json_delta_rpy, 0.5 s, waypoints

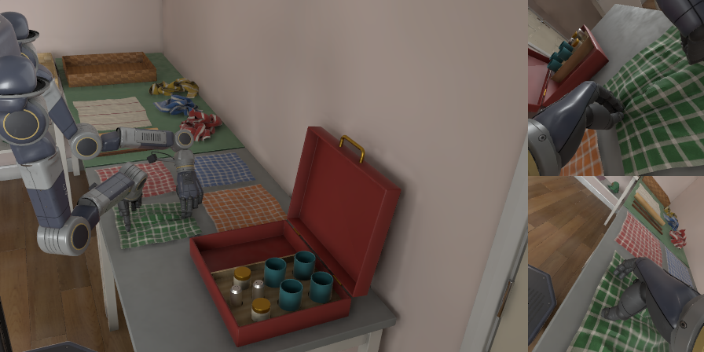R 320 116 25, 0 -1 -100, 5 100 -1, 73, tips 15 3 125, 24 91 125, 6 90 125, -10 40 66, -22 39 60. L 508 104 16, 0 0 -100, 6 100 0, 0, tips 17 -43 124, 23 -56 124, 6 -48 126, -10 -43 56, -22 -41 51. Base. Camera 120 -1334 952, 37 80 -47, 92 -39 5

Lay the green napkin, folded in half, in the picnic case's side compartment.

{"right": {"position": {"x": -0.2, "y": -0.5, "z": -9.5}, "thumb": {"thumb_x": 0.1, "thumb_y": 0.0, "thumb_z": 0.0}, "index": {"index_x": -0.2, "index_y": 0.3, "index_z": 0.7}, "middle": {"middle_x": 0.0, "middle_y": 0.1, "middle_z": -0.1}, "ring": {"ring_x": -0.1, "ring_y": 0.0, "ring_z": -0.2}, "little": {"little_x": 0.5, "little_y": 0.0, "little_z": -0.5}}, "left": {"position": {"x": -0.8, "y": -0.2, "z": -1.5}, "rotation": {"roll": 0.0, "pitch": 0.1, "yaw": 0.0}, "thumb": {"thumb_x": 1.6, "thumb_y": -27.8, "thumb_z": -14.1}, "index": {"index_x": -1.5, "index_y": 10.6, "index_z": -4.6}, "middle": {"middle_x": -2.4, "middle_y": 14.9, "middle_z": -9.1}, "ring": {"ring_x": -0.2, "ring_y": 0.3, "ring_z": -0.1}, "little": {"little_x": 0.4, "little_y": 0.2, "little_z": 0.1}}, "base": {"forward": 0.0, "left": -0.2, "turn_left": 0.0}}
